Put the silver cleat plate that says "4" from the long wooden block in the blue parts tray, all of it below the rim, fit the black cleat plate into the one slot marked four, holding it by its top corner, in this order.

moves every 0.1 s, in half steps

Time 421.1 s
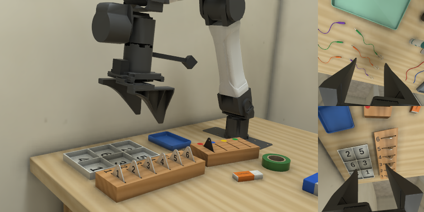C513 R497554431503600501567499426075 L596554322500600501568501427075

R500500500500500500495
R500502494498490500500
R500506484496476498496
R501510476496460498500
R501514470494446498495
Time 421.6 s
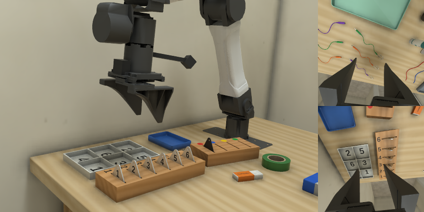C513 R497553430503600501571498429066 L596554322500600501568501427075

R505518464494436498500
R503520462494432498496
R503520464494432498500
R503520466496432496495
R505524470496432494500
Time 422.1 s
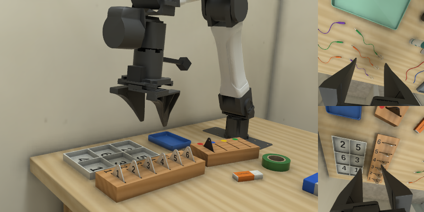C513 R500555426504600501590497456052 L596554322500600501568501427075

R509528474500432492496
R511530476500430492500
R513530474500430492495
R513530474500430492500
R511530474500430492496
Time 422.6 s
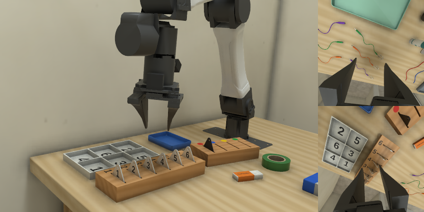C513 R502557422505600503600495494039 L596554322500600501568501427075

R511532476500432490500
R511532476500432490495
R511532476500432490500
R511532474500430492496
R511530474500430492500
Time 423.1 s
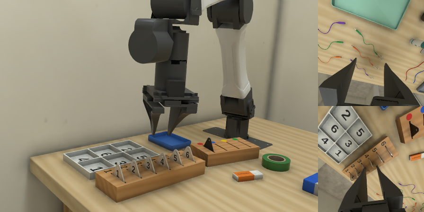C513 R504559419507600505595492529030 L596554322500600501568501427075

R511528474500430494495
R507526474500434496500
R505524474500438498500
R503530480500446498500
R504538486502458498500
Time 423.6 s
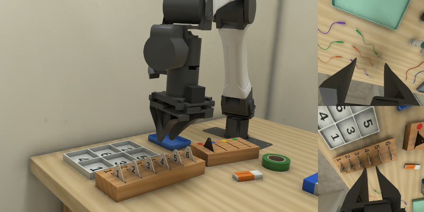C513 R505561415507600506581491558025 L596554322500600501568501427075

R502540494
hold
hold
hold
hold
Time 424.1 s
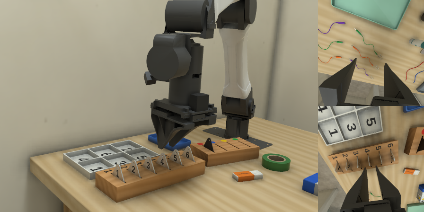C513 R506564415507600507576490564025 L596554322500600501568501427075

hold
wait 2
R496532496502496500493
R490550496502498500487
R492564500
R492570504504498498500
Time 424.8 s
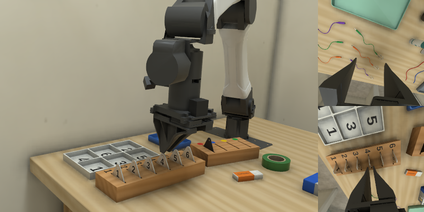C513 R505567415507600507576490564012 L596554322500600501568501427075

R494560502
hold
hold
hold
hold
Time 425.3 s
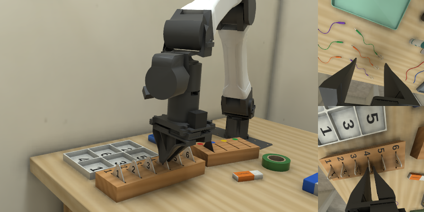C513 R505572415507599507576490564012 L596554322500600501568501427075

R496518502502498498488
hold
hold
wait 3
R498488506504502500500
R498458506502502500500
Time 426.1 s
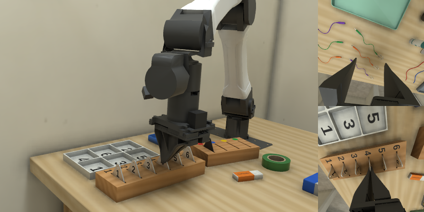C513 R505572415507600507576490565001 L596554322500600501568501427075

R496426504500504502500
R492402508496504506500
R489408540490504512500
R490424580486506518500
R493444626487508522500
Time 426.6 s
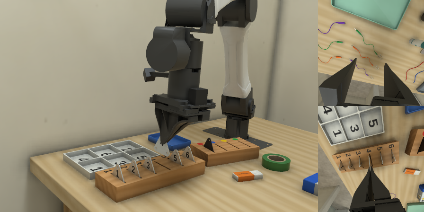C513 R504562416505600504577494564001 L596554322500600501568501427075

R498466658487510522500
R496484660487510524500
R496498652485508524500
R494504642481508525500
R494510630477506527500
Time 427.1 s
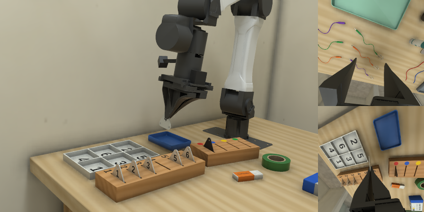C513 R507560449494600496583507555001 L596554322500600501568501427075

R491526612475506533500
R493546592475504537500
R500560562481502535500
R503562536487500528500
R496544512
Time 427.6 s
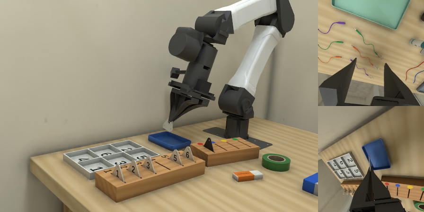C513 R511568466481597487584523549001 L596554322500600501568501427075

hold
hold
hold
R486502496494498516500
R492508498493498520500
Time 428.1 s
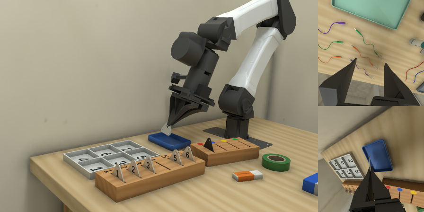C513 R510571465476596485583529548001 L596554322500600501568501427075

R492512500489498526500
R492516498489498528500
R486516494487500530500
R484518494487500530500
R486522496489500526500
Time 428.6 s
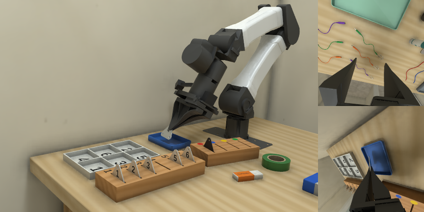C513 R510575466464591478577542547001 L596554322500600501568501427075

R490522500493500520524
R490516500
R492510498
hold
hold
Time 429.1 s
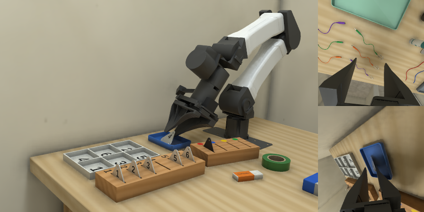C513 R510577466459588475575548546025 L596554322500600501568501427075

hold
hold
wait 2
R510494508504502492500
R524486513509504480500
R533476519511508472500
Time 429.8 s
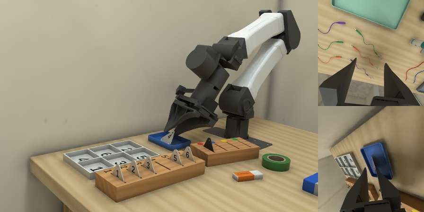C513 R510577466460589476575546547025 L596554322500600501568501427075

R534462517513510468500
R540456505517512468500
R552458491525514465500
R567462464531512461500
R574460442533514459500
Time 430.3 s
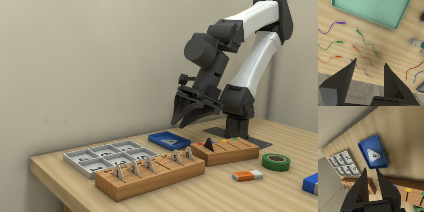C513 R515570464475596485582529550025 L596554322500600501568501427075

R580462428533516457500
R584464424533520455500
R580468422529518457500
R576476424525516461500
R558492434517514470500
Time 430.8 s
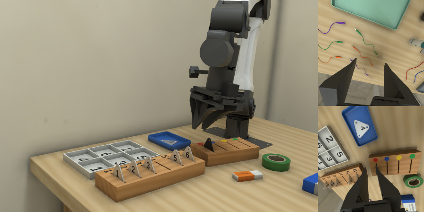C513 R525564449495600501586504551025 L596554322500600501568501427075

R543504447509510480500
R527510467
hold
hold
hold
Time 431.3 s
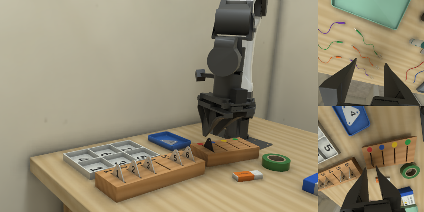C513 R531565442505600507587492548025 L596554322500600501568501427075

hold
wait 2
R504518496500504496493
R504538502502504496487
R504552506
R506558512504504494500
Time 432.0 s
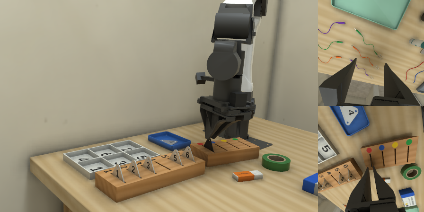C513 R531568442506600508588491547012 L596554322500600501568501427075

R506548510
hold
hold
hold
hold
